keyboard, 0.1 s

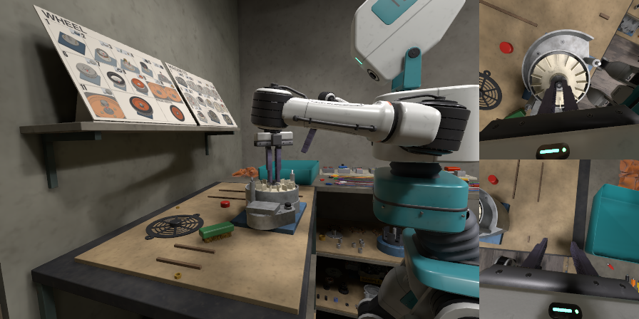R 320 89 1113, -35 93 14, 37 0 93, 60. L 117 164 796, 0 100 0, 99 0 16, 16. Base. Camera 1153, 0 11 99, 100 3 0

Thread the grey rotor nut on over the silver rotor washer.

L> z15
